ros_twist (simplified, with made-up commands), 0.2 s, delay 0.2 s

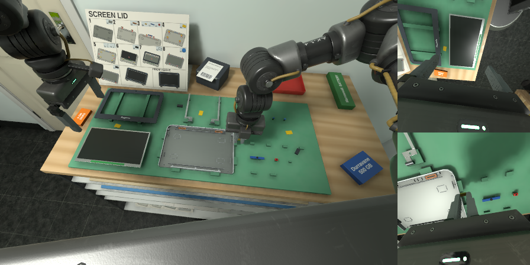R 427 -190 65, -1 0 -100, -24 -97 0, 13. L 477 249 233, 0 0 -100, -94 34 0, 110. Base. Head -7 58. Camera 119 -9 629, 53 -7 -85, -13 -99 0

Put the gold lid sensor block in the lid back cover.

right_twist: {linear: {x: 0.123, y: 0.229, z: -0.001}, angular: {x: 0.00, y: 0.00, z: 0.00}}
right_gripper: {position: 0.009}
left_twist: {linear: {x: 0.000, y: 0.000, z: 0.000}, angular: {x: 0.00, y: 0.00, z: 0.00}}
left_gripper: {position: 0.110}
cmd_vel: {linear: {x: 0.000, y: 0.000}, angular: {z: 0.00}}
head: {pan: 0.00, tilt: 0.00}
